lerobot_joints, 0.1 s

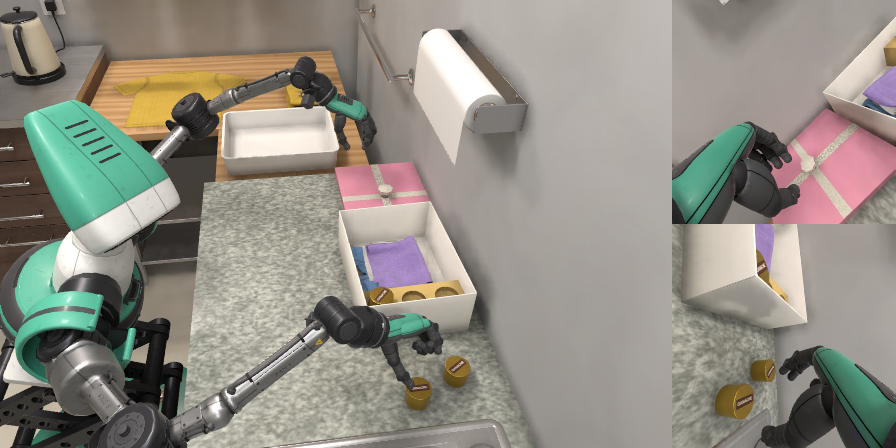R joints 132 59 -90 84 83 -56 -27, 729 -327 100, 45 -35 -82, 70 71 8, 68, tips 15 5 124, 24 88 126, 6 88 126, -10 40 66, -22 39 59. L joints 145 47 -95 69 95 -72 12, 706 278 187, 13 -3 -99, -97 20 -13, 29, tips 15 -25 124, 21 -68 126, 4 -69 126, -13 -69 121, -28 -71 109. Torso joints 75. Base. Camera 504 -867 890, 10 76 -64, 99 -13 0
{"right_j1.pos": 131.5, "right_j2.pos": 58.7, "right_j3.pos": -90.5, "right_j4.pos": 84.1, "right_j5.pos": 83.3, "right_j6.pos": -56.3, "right_j7.pos": -27.2, "right_grip.pos": 71, "right_thumb_x.pos": 14.8, "right_thumb_y.pos": 5.0, "right_thumb_z.pos": 124.4, "right_index_x.pos": 23.9, "right_index_y.pos": 88.4, "right_index_z.pos": 125.9, "right_middle_x.pos": 6.5, "right_middle_y.pos": 88.2, "right_middle_z.pos": 125.6, "right_ring_x.pos": -10.1, "right_ring_y.pos": 39.9, "right_ring_z.pos": 65.9, "right_little_x.pos": -21.7, "right_little_y.pos": 39.1, "right_little_z.pos": 59.2, "left_j1.pos": 144.7, "left_j2.pos": 47.2, "left_j3.pos": -94.8, "left_j4.pos": 69.3, "left_j5.pos": 95.4, "left_j6.pos": -71.6, "left_j7.pos": 11.9, "left_grip.pos": 30, "left_thumb_x.pos": 14.8, "left_thumb_y.pos": -24.9, "left_thumb_z.pos": 124.4, "left_index_x.pos": 21.5, "left_index_y.pos": -68.3, "left_index_z.pos": 125.5, "left_middle_x.pos": 3.9, "left_middle_y.pos": -68.8, "left_middle_z.pos": 125.5, "left_ring_x.pos": -12.6, "left_ring_y.pos": -69.0, "left_ring_z.pos": 121.1, "left_little_x.pos": -27.8, "left_little_y.pos": -70.7, "left_little_z.pos": 109.1, "t1.pos": 74.5, "forward.pos": 0.0, "left.pos": 0.0, "turn_left.pos": 0.0}

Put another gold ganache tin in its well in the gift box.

{"right_j1.pos": 129.2, "right_j2.pos": 60.2, "right_j3.pos": -90.9, "right_j4.pos": 86.4, "right_j5.pos": 81.0, "right_j6.pos": -53.7, "right_j7.pos": -25.8, "right_grip.pos": 72, "right_thumb_x.pos": 14.9, "right_thumb_y.pos": 4.8, "right_thumb_z.pos": 124.4, "right_index_x.pos": 23.9, "right_index_y.pos": 88.6, "right_index_z.pos": 125.9, "right_middle_x.pos": 6.4, "right_middle_y.pos": 88.6, "right_middle_z.pos": 125.6, "right_ring_x.pos": -10.2, "right_ring_y.pos": 40.0, "right_ring_z.pos": 65.4, "right_little_x.pos": -21.5, "right_little_y.pos": 39.1, "right_little_z.pos": 59.2, "left_j1.pos": 144.7, "left_j2.pos": 47.3, "left_j3.pos": -94.8, "left_j4.pos": 69.4, "left_j5.pos": 95.3, "left_j6.pos": -71.6, "left_j7.pos": 11.9, "left_grip.pos": 29, "left_thumb_x.pos": 14.8, "left_thumb_y.pos": -25.1, "left_thumb_z.pos": 124.4, "left_index_x.pos": 21.5, "left_index_y.pos": -68.4, "left_index_z.pos": 125.5, "left_middle_x.pos": 3.9, "left_middle_y.pos": -68.9, "left_middle_z.pos": 125.5, "left_ring_x.pos": -12.6, "left_ring_y.pos": -68.8, "left_ring_z.pos": 121.1, "left_little_x.pos": -27.7, "left_little_y.pos": -70.7, "left_little_z.pos": 109.0, "t1.pos": 74.4, "forward.pos": 0.0, "left.pos": 0.1, "turn_left.pos": 0.0}
